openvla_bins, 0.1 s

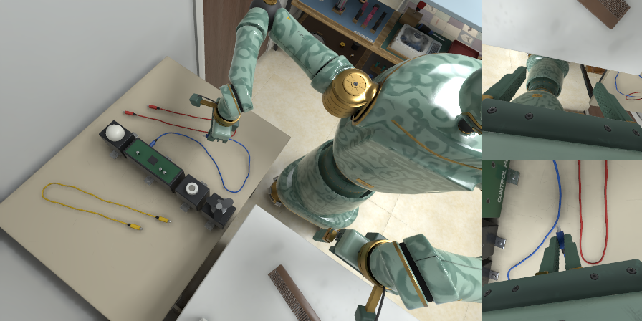R -88 -77 789, -38 33 87, 5 -93 37, 10. L 209 191 527, -5 25 97, -80 -58 11, 110. Base. Camera 775, 11 -37 -92

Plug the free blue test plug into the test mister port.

130 134 126 130 123 114 1 128 128 128 128 128 128 255 128 128 128
